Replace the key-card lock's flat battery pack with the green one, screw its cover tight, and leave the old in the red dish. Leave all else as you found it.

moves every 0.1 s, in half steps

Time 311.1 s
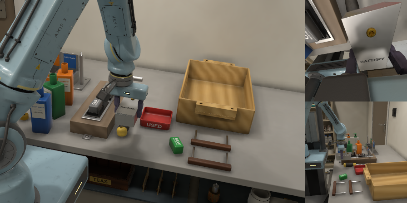C529 R489639464499600500598501481055e474521419

R551544460
R529554476
R514558490
R504556498
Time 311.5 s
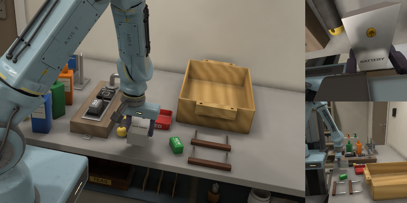C529 R496650458499600499598501481055e482527421

R500548500
R500534500
R500520500500500500512
R500508500
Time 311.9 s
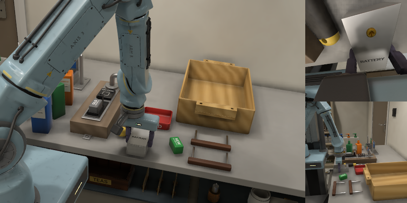C529 R496659458499600499598501481057e485532427

R500502500
hold
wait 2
R497498500
R494490501
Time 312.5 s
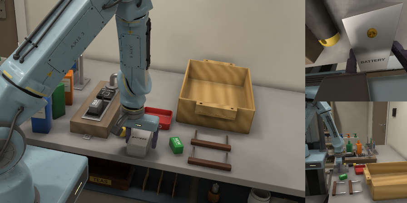C529 R496659458499600499598501481068e485532427

R494470501
R497450500
R491428506
R481416516
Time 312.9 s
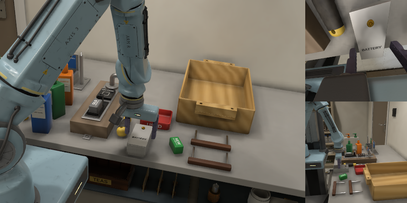C529 R495648459499600500598501481068e480526421

R452424540
R423442563500500500478
R408462574
R408478574
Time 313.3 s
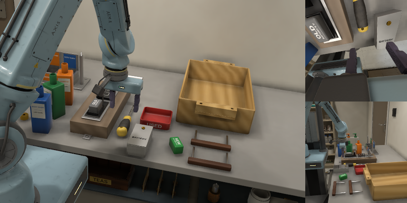C529 R480635471499600500598501481054e468519421

R418496567
R429508555
R449512540
R467508526
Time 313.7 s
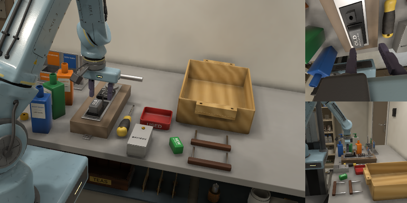C529 R465635483499600499598501481046e462521430

R485504511
R495502504
hold
hold
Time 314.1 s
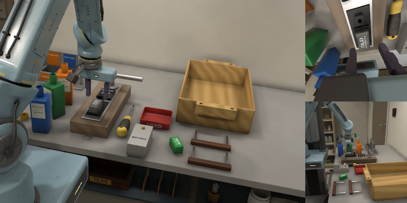C529 R463636485499600499598501481046e461522431

hold
R501516498
R503530500
R502534501
